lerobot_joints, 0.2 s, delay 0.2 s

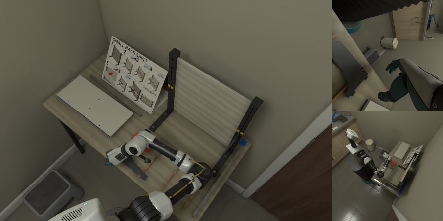R joints 1 63 118 -96 60 79, 414 -242 104, 69 -5 -72, -20 95 -25, 66, tips 15 6 124, 24 87 125, 7 87 126, -10 40 66, -21 39 59. Torso joints 278. Base. Camera -154 -125 1410, 41 -32 -86, -59 -81 2
{"j1.pos": 0.7, "j2.pos": 62.6, "j3.pos": 117.5, "j4.pos": -96.1, "j5.pos": 60.1, "j6.pos": 79.3, "grip.pos": 69, "thumb_x.pos": 14.9, "thumb_y.pos": 6.0, "thumb_z.pos": 124.5, "index_x.pos": 23.8, "index_y.pos": 87.1, "index_z.pos": 125.4, "middle_x.pos": 6.6, "middle_y.pos": 87.5, "middle_z.pos": 125.6, "ring_x.pos": -10.2, "ring_y.pos": 40.0, "ring_z.pos": 66.2, "little_x.pos": -21.5, "little_y.pos": 38.8, "little_z.pos": 59.4, "t1.pos": 277.7, "forward.pos": 0.0, "left.pos": 0.0, "turn_left.pos": 0.0}

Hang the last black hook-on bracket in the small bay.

{"j1.pos": 10.2, "j2.pos": 59.1, "j3.pos": 109.0, "j4.pos": -88.9, "j5.pos": 82.9, "j6.pos": 94.5, "grip.pos": 69, "thumb_x.pos": 14.8, "thumb_y.pos": 6.2, "thumb_z.pos": 124.5, "index_x.pos": 23.8, "index_y.pos": 87.4, "index_z.pos": 125.4, "middle_x.pos": 6.5, "middle_y.pos": 87.4, "middle_z.pos": 125.7, "ring_x.pos": -10.3, "ring_y.pos": 39.9, "ring_z.pos": 66.2, "little_x.pos": -21.0, "little_y.pos": 38.9, "little_z.pos": 59.3, "t1.pos": 277.7, "forward.pos": 0.1, "left.pos": 0.1, "turn_left.pos": 0.0}
